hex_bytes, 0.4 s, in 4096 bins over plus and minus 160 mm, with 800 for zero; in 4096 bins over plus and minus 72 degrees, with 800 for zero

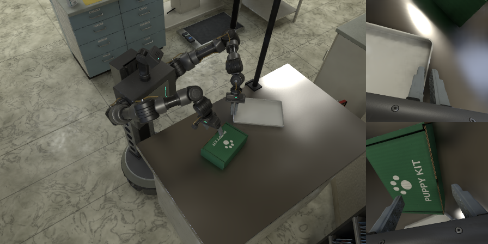R 156 1288 917, 33 94 -1, -73 27 63, 84. L 297 1402 1127, -5 87 -49, -100 -1 10, 11. Base. Camera 1423, -1 80 60, 100 1 0

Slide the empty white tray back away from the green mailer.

C517CE65E8308148002428137808158128057E1FFA800800800
